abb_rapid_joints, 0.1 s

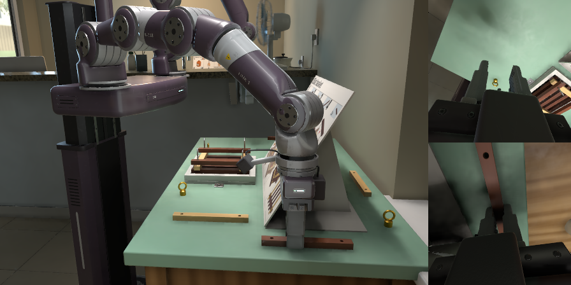R joints 22 80 3 44 0 52 -34, 580 -395 16, 1 -1 -100, 22 -98 1, 15. L joints 10 -2 41 115 0 27 28, 327 235 172, -1 0 -100, 62 -78 0, 36. Torso joints 780. Base. Camera 647 -975 338, -34 91 -25, 94 34 -2
T_ROB_R: MoveAbsJ [21.5,79.9,2.9,44.3,-0.2,52.2,-34.1], vmax, fine, tool0;
T_ROB_R: g_MoveTo 14.8;
T_ROB_L: MoveAbsJ [10.1,-2.2,41.0,115.1,0.3,26.5,28.0], vmax, fine, tool0;
T_ROB_L: g_MoveTo 35.8;
Set_torso [779.8];
Set_base [0.0,0.0,0.0];

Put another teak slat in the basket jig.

T_ROB_R: MoveAbsJ [21.5,75.0,3.5,47.6,-0.2,53.2,-34.6], vmax, fine, tool0;
T_ROB_R: g_MoveTo 0.1;
T_ROB_L: MoveAbsJ [10.1,-2.3,41.0,115.2,0.3,26.5,27.9], vmax, fine, tool0;
Set_base [0.1,0.0,0.0];
